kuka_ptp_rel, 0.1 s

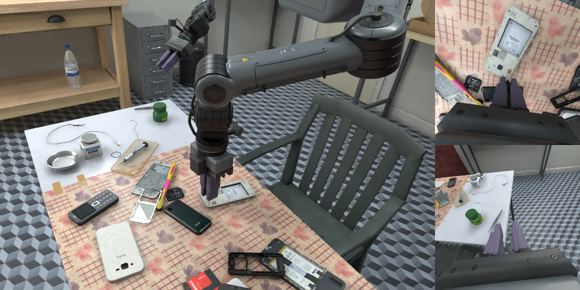R joints 57 77 -107 126 16 -31 -111, 454 -265 120, 77 28 -58, 35 -94 0, 22. L joints 69 46 -85 73 -76 -11 130, 532 355 51, 0 0 -100, -25 97 0, 10. Torso joints 409. Base. Camera 782 882 579, -37 -74 -56, -91 41 5

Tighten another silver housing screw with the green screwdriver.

L: PTP_REL {A1 -1.40, A2 0.08, A3 2.28, A4 -0.01, A5 -0.61, A6 -1.10, A7 11.19}
L: GRIP(0.0)
